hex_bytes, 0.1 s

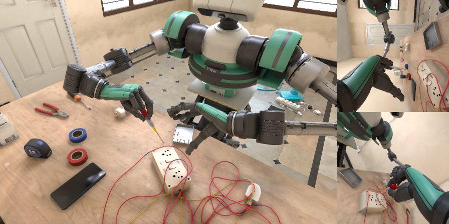R -63 383 459, 53 80 -27, 84 -54 6, 3, tips 15 36 123, 24 55 126, 4 55 125, -10 41 57, -19 37 58. L 44 389 397, -80 60 -9, 30 26 -92, 96, tips 15 11 123, 21 -103 125, 4 -105 125, -12 -106 122, -27 -101 104. Camera 562, 1 63 78, 100 -1 0

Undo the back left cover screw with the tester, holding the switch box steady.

7FC85F8168B785980CFFF80080080080080080080080080080080080080080080080083883B77C905639000800800800800800800800800800800800800800800800
